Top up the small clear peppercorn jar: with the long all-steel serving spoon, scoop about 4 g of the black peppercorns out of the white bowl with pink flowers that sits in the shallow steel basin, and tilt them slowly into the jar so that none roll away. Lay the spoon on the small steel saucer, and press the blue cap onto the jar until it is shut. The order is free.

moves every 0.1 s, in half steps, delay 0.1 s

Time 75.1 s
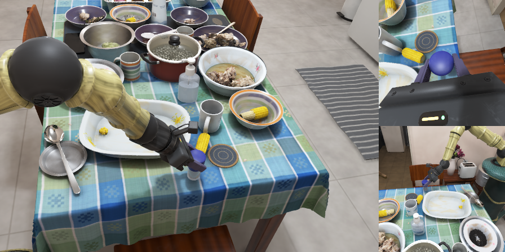C545 R524680396566572520532497405050e454576349

R585494525500492500500
R589498525500492500500
R591498526500492498500
R589500525500492498500
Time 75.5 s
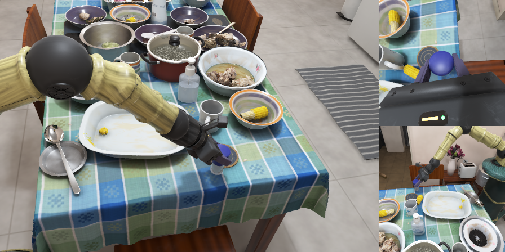C545 R542679401564573524538497407050e456581360

R582502522500494498500
R574506521500494498500
R564512518
R551520514
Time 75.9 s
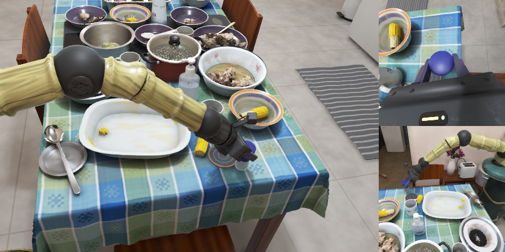C545 R561679406563572527543496410050e457597376

R530522510
R514520502500500500500
R506512499
R502510498
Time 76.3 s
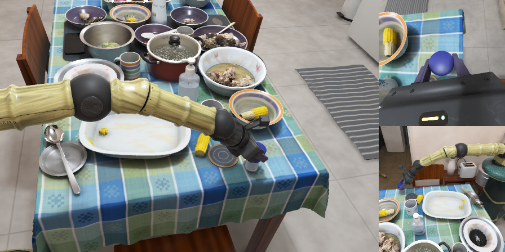C545 R568683408563572527543496410050e458614379

hold
hold
R500504498500500500522
R500502498500500500527
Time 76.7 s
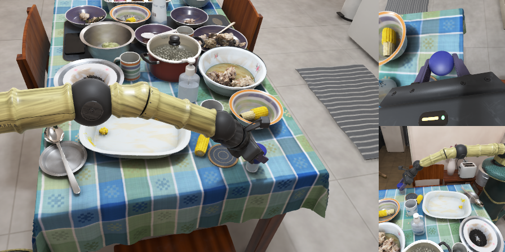C545 R569684408563572527543496410050e459616379

R498494498
R496482499500500500505
R491464497
R487452494500500500505
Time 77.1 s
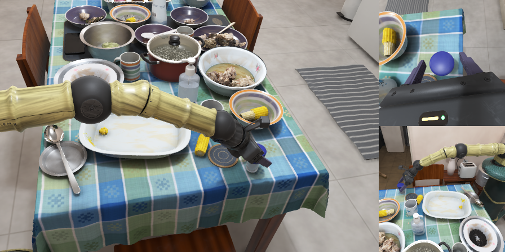C545 R568683408563572528543496410083e459613379

R481434493
R476424490
R476424490
R478434491
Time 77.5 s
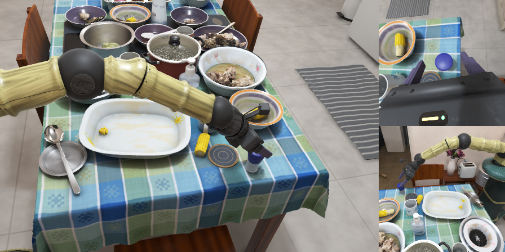C545 R564669406564572528543496410088e456596379

R485452494
R489470496
R495488497
R500494500
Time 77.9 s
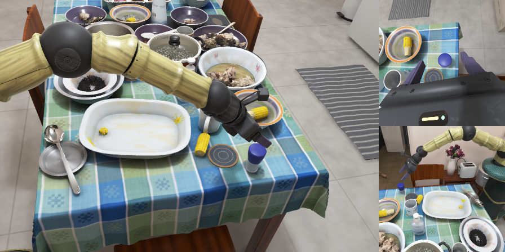C545 R561659404563572528543497410088e453584378

hold
hold
hold
hold
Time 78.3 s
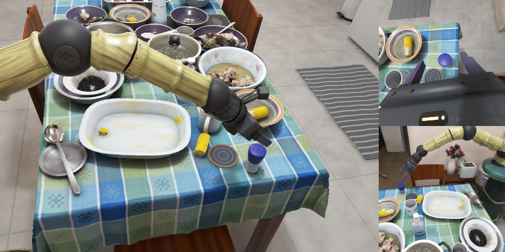C545 R561658404563572528543497410088e452584378

hold
hold
hold
hold
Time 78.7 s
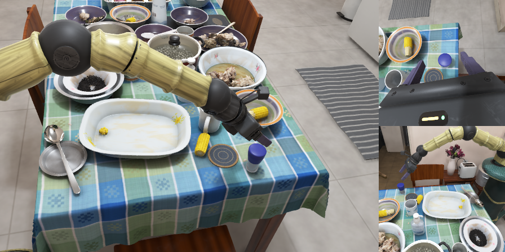C545 R561658404563572528543497410088e453584378

hold
hold
hold
hold
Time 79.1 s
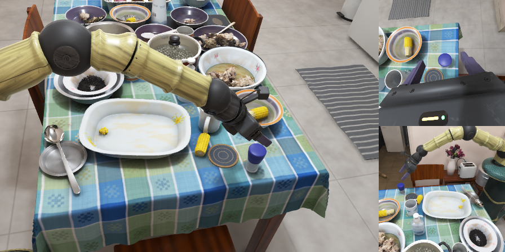C545 R561658404563572528543497410088e453584378

done
